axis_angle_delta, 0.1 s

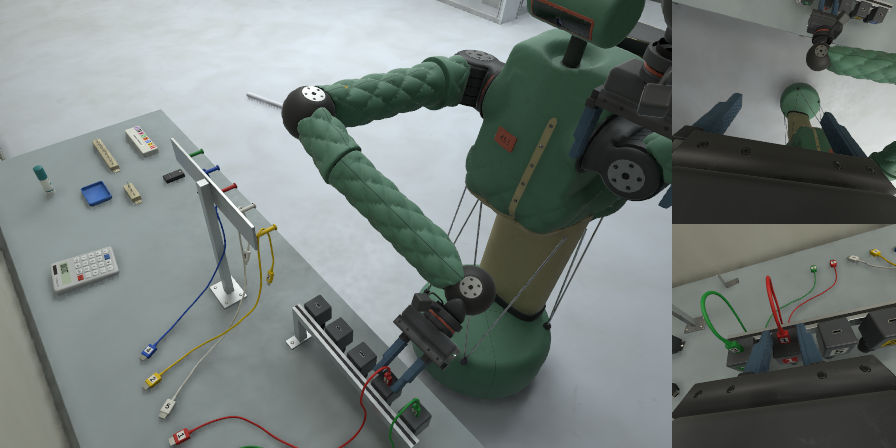R 785 243 142, 86 2 -50, 2 -100 0, 34. L 540 347 549, 0 0 -100, 0 -100 0, 110. Base. Camera 1101 505 901, -43 -57 -70, -80 59 1

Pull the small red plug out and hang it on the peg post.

right position: 0.0 0.0 0.1; rotation: 0.49 0.86 -0.12 0.1; gripper: 0.8
left position: 0.0 0.0 0.0; rotation: 0.55 0.83 0.00 0.1
base: 0.0 0.0 0.0
